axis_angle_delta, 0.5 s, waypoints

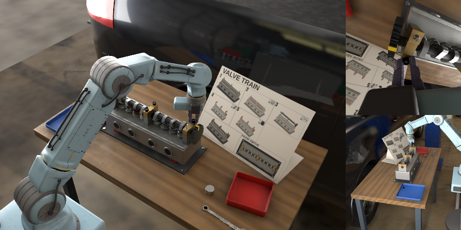R 626 -171 191, 0 0 -100, -50 87 0, 12. Base. Camera -224 -666 1030, 63 44 -64, 57 -82 0

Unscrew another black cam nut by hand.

position: 0.3 0.6 0.1; rotation: -0.01 0.00 1.00 61.5; gripper: 0.0
base: 0.0 0.0 0.0
